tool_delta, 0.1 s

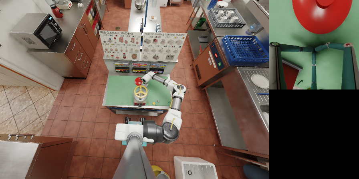R 124 1147 504, 0 100 0, 100 0 9, 9, tips 0 -10 167, 10 5 168, -10 5 168. Base. Camera 2025, 0 92 40, 100 0 0

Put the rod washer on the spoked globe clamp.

R500498441499500498491t500502499i496498498m503498499 B500500500
